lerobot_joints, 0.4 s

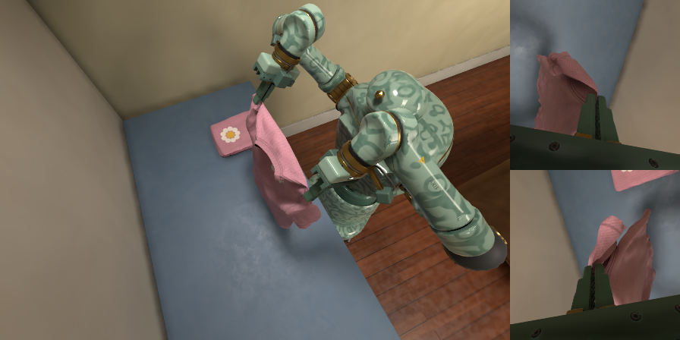R joints 150 29 -76 86 154 -141 25, 523 -151 462, 53 0 -85, -85 1 -53, 3. L joints 158 31 -89 87 151 -127 13, 526 158 456, 53 1 -85, 85 1 53, 2. Torso joints 171. Base. Camera 711 296 971, -16 -43 -89, -92 39 -2
{"right_j1.pos": 149.8, "right_j2.pos": 29.2, "right_j3.pos": -75.8, "right_j4.pos": 86.2, "right_j5.pos": 153.5, "right_j6.pos": -141.5, "right_j7.pos": 25.1, "right_grip.pos": 3, "left_j1.pos": 158.1, "left_j2.pos": 31.3, "left_j3.pos": -89.4, "left_j4.pos": 87.0, "left_j5.pos": 151.0, "left_j6.pos": -126.9, "left_j7.pos": 13.0, "left_grip.pos": 2, "t1.pos": 171.0, "forward.pos": 0.0, "left.pos": 0.0, "turn_left.pos": 0.0}

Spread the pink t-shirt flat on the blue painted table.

{"right_j1.pos": 151.7, "right_j2.pos": 29.6, "right_j3.pos": -80.3, "right_j4.pos": 85.9, "right_j5.pos": 151.8, "right_j6.pos": -135.8, "right_j7.pos": 20.3, "right_grip.pos": 5, "left_j1.pos": 157.4, "left_j2.pos": 31.1, "left_j3.pos": -90.1, "left_j4.pos": 86.6, "left_j5.pos": 150.7, "left_j6.pos": -126.2, "left_j7.pos": 12.1, "left_grip.pos": 4, "t1.pos": 184.6, "forward.pos": 0.0, "left.pos": 0.2, "turn_left.pos": 0.0}
